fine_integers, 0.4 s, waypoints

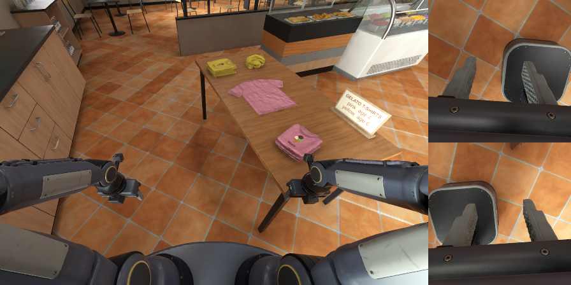R 320 -298 983, 15 0 -99, 0 -100 0, 55. L 320 302 983, 15 0 -99, 0 -100 0, 55. Base. Head 0 49. Camera 51 1 1593, 66 0 -75, 0 -100 0
31982,-29759,98289,-31305,-37,-2330,5485,32016,30216,98265,31298,-11,2323,5461,0,0,0,0,8500

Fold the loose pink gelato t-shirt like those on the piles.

31979,-29754,98293,-31301,-35,-2333,5485,32007,30227,98265,31304,-9,2343,5462,5254,3547,-1275,25,8498
